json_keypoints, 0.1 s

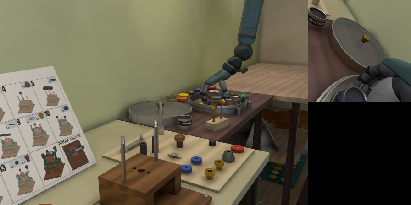R 532 225 911, 0 0 -100, 92 40 0, 49, tips 15 14 124, 24 78 126, 7 79 125. Base. Camera 160 1484 1250, 45 -86 -26, -89 -46 -1
{"arm": {"points": [532.4, 225.3, 1031.0, 500.7, 211.5, 911.0, 564.2, 239.4, 911.1], "thumb": [14.8, 14.2, 124.4], "index": [24.2, 78.0, 125.6], "middle": [6.7, 79.2, 125.4]}, "base": [0.0, 0.0, 0.000]}

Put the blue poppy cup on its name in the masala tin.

{"arm": {"points": [532.6, 229.0, 1042.9, 494.7, 212.1, 922.9, 570.7, 246.3, 923.0], "thumb": [14.7, 7.8, 124.4], "index": [24.2, 85.6, 125.6], "middle": [6.7, 86.8, 125.4]}, "base": [-0.1, 0.0, 0.000]}
